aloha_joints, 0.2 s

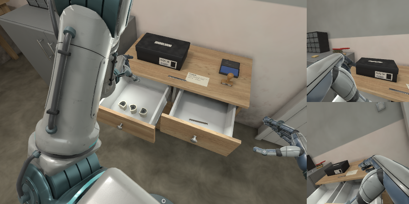R joints 132 69 20 120 68 -27 -86, 499 -114 350, 1 91 -40, 97 9 21, 93, tips 15 -10 122, 21 103 119, 4 105 123, -13 105 119, -28 101 98. L joints 143 3 -38 133 -42 72 46, 500 429 353, 70 -18 -70, -56 -75 -36, 65, tips 15 10 122, 16 -103 119, 7 -36 87, -9 -32 78, -19 -33 71. Torso joints 698. Camera 110 43 816, 49 35 -80, 59 -81 0
[2.504, 0.054, -0.657, 2.317, -0.735, 1.263, 0.810, 0.70, 0.015, 0.010, 0.122, 0.016, -0.103, 0.119, 0.007, -0.036, 0.087, -0.009, -0.032, 0.078, -0.019, -0.033, 0.071, 2.306, 1.212, 0.343, 2.095, 1.187, -0.472, -1.498, 1.00, 0.015, -0.010, 0.122, 0.021, 0.103, 0.119, 0.004, 0.105, 0.123, -0.013, 0.105, 0.119, -0.028, 0.101, 0.098, 0.698]

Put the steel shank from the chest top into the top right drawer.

[2.457, 0.104, -0.552, 2.237, -0.567, 1.214, 0.567, 0.70, 0.015, 0.010, 0.122, 0.016, -0.103, 0.119, 0.007, -0.036, 0.087, -0.009, -0.032, 0.078, -0.018, -0.033, 0.071, 2.303, 1.211, 0.345, 2.094, 1.188, -0.473, -1.498, 1.00, 0.015, -0.010, 0.122, 0.021, 0.103, 0.119, 0.004, 0.105, 0.123, -0.013, 0.105, 0.119, -0.028, 0.101, 0.098, 0.698]
